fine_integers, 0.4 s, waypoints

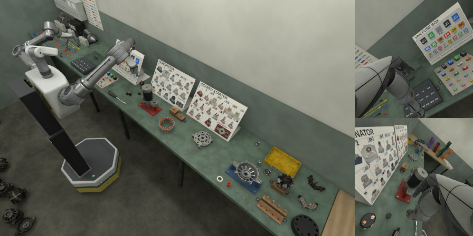R 613 -171 236, 0 0 -100, -18 -98 0, 24, tips 14 23 134, 17 78 135, 7 47 81, -11 43 72. L 431 458 305, 0 0 -100, -100 0 0, 104, tips 9 10 133, 25 -112 135, 6 -113 135, -11 -113 131. Base. Camera -172 -1344 1254, 49 43 -76, 67 -74 2
61294,-17144,23587,31243,-2840,-56,2365,1402,2294,13417,1651,7826,13524,707,4731,8071,-1076,4343,7150,43145,45777,30508,-22216,22191,-55,10370,877,990,13309,2490,-11247,13484,647,-11255,13531,-1138,-11328,13127,0,0,0

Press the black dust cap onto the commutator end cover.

61255,-17180,6993,31304,-2706,-3,2389,1361,2244,13416,1610,7862,13571,705,4731,8080,-1077,4333,7180,43185,45731,30511,-22202,22181,-25,10370,877,987,13310,2492,-11248,13484,647,-11253,13532,-1140,-11327,13128,-5,-4,-1
